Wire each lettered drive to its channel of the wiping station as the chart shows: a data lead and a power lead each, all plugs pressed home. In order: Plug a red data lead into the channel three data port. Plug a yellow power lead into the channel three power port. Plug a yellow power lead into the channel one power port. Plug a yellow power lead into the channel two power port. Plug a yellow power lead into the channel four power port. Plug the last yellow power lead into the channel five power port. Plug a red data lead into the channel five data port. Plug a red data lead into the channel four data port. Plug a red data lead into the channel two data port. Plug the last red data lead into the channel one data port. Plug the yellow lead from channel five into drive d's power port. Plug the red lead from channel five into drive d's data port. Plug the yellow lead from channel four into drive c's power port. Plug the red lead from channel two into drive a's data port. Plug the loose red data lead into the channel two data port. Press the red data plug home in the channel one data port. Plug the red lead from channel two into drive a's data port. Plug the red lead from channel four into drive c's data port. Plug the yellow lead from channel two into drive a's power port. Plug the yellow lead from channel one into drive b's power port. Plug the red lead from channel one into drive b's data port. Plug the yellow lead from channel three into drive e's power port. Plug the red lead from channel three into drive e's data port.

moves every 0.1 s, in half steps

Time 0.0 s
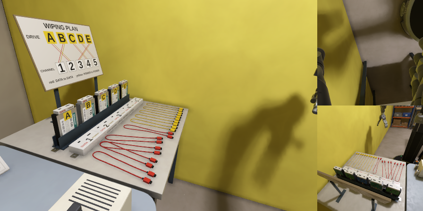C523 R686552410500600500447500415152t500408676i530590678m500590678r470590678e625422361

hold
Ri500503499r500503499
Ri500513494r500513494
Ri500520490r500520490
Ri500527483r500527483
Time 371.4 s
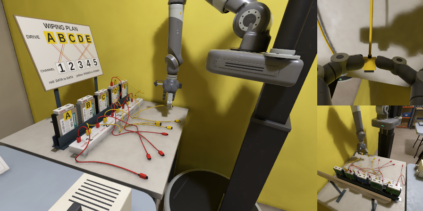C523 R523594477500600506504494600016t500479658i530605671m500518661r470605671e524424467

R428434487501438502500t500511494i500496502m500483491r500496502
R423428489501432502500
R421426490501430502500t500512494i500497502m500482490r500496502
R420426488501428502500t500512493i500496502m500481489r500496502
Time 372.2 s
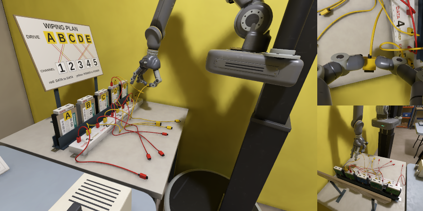C523 R487560471491600503412491547016t500479658i530596676m500518661r470596675e535404451

R421446490497430503500
R418456489497430503500
R419466491496432501500
R421476490496432501500
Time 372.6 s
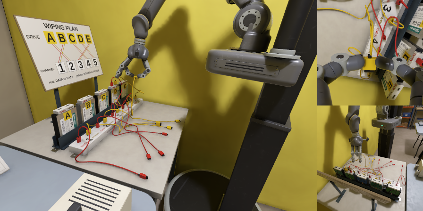C523 R471550469490599497401490501016t500479658i530596676m500518661r470596676e537405456

R418484489497430503500
R418488489497430503500
R418490489496430501500
R418490489498430501500
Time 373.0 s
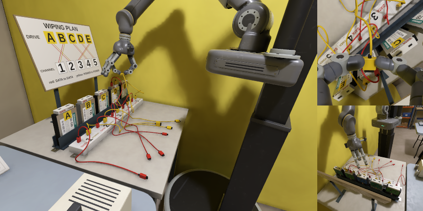C523 R451546466494599489418488443016t500479658i530595676m500518661r470596676e531415464

R420490488498430501500
R420490486496430501500
R424496487496432500500
R433502488497436497500
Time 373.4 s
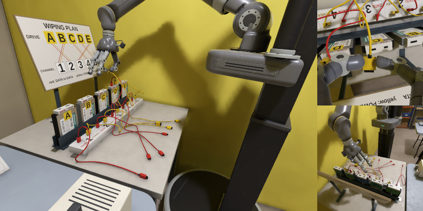C523 R433544463502599485459487410016t500479658i530595676m500518661r470596676e519430466

R463520487496450491500
R507548484493470483500
R537570484493482477500
R545576484494486474500
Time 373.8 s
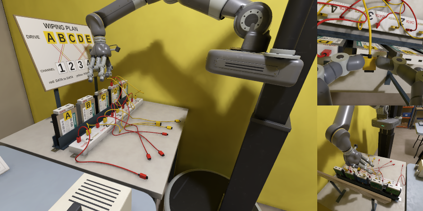C523 R433554459518597482484485402016t500479658i530595676m500518661r470596676e509445463

R540576487496490478500
R526572490499496486500
R508552499
R488522502
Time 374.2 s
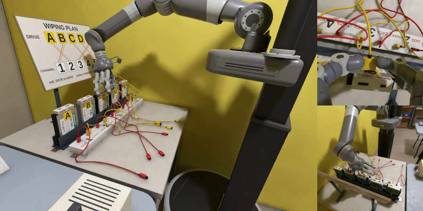C523 R439569457530593481487485402016t500479658i530595676m500518661r470596676e504457461

R479498506502504506500
R481488507504508511500
R481482507505510513500
R480482508508510514500
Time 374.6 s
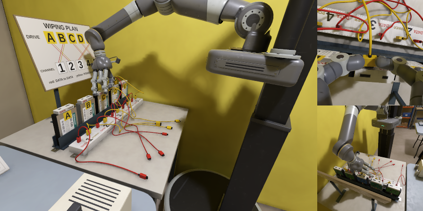C523 R435567459524595482483486402016t500479658i530595676m500518661r470596676e505455461

R481484505508510514500
R483484505506510515500
R485484506504510511500
R489480504503506507500
